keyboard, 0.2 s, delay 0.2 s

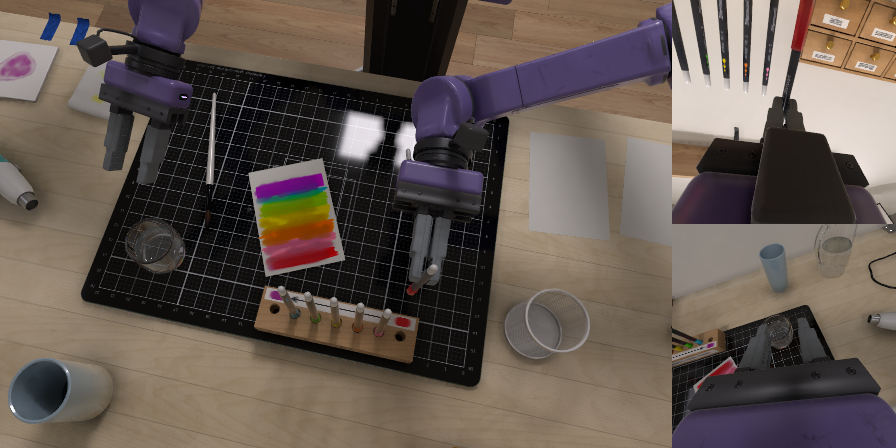R -276 566 286, -32 53 -79, -93 0 38, 39. L 90 543 139, -20 8 -98, 98 2 -19, 8. Base. Camera 1499, -2 94 34, 100 2 0

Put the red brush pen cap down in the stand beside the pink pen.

L> a2 f9 s11 x8
